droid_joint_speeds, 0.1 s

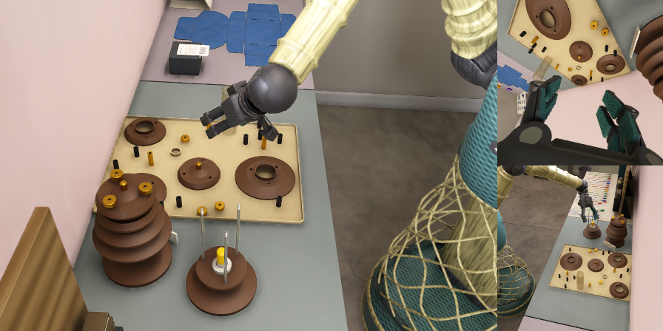R joints 144 7 15 93 -60 -72 -56, 807 -301 1127, 6 -66 -75, 100 10 0, 73. Torso joints 601. Base. Camera 1189 420 1765, -39 -62 -69, -87 49 5

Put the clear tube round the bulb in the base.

[0.29, 0.59, -0.07, 0.44, -0.19, 0.44, -0.53, 0.35, 0.003, 0.000, 0.000, 0.00]
